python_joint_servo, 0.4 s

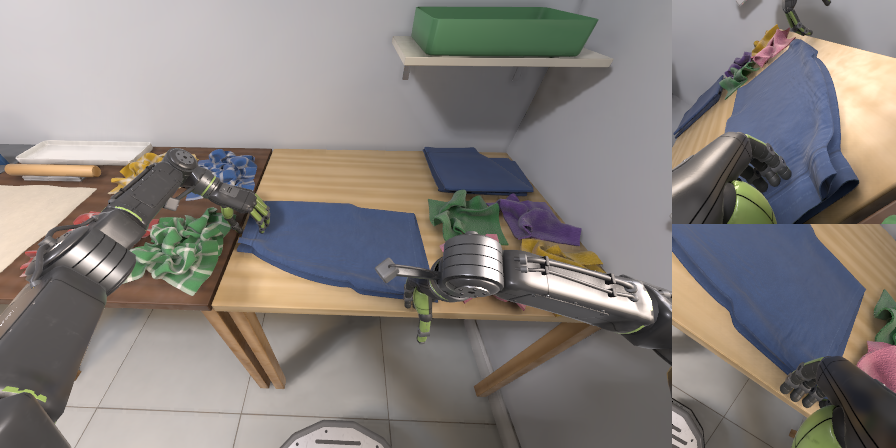R joints 61 48 -71 134 57 -98 79, 337 -143 820, -34 1 -94, 94 0 -34, 70, tips 15 4 124, 21 90 125, 4 89 125, -13 89 122, -28 92 108. L joints 70 30 -59 35 108 -88 -93, 585 250 799, 0 -13 -99, 1 99 -13, 48, tips 16 -14 124, 21 -77 126, 4 -77 126, -12 -78 121, -28 -80 109. Torso joints 335. Base. Head 2 45. Camera 103 3 1307, 71 3 -71, 4 -100 0
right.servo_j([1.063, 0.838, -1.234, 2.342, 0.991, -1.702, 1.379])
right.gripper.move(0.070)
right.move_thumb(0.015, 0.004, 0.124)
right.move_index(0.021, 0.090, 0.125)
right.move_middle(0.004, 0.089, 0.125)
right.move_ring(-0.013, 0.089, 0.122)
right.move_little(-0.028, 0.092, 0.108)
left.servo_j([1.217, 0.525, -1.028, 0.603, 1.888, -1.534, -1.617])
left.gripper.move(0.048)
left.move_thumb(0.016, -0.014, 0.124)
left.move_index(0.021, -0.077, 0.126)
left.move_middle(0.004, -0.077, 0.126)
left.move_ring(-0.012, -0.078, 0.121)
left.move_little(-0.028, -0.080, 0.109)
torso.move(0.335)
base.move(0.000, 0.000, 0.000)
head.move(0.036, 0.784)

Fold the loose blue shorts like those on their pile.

right.move_index(0.021, 0.089, 0.125)
left.servo_j([1.204, 0.519, -1.018, 0.603, 1.899, -1.530, -1.618])
left.gripper.move(0.024)
left.move_thumb(0.015, -0.021, 0.124)
left.move_index(0.021, -0.069, 0.126)
left.move_middle(0.004, -0.069, 0.126)
left.move_ring(-0.012, -0.070, 0.121)
left.move_little(-0.028, -0.074, 0.109)
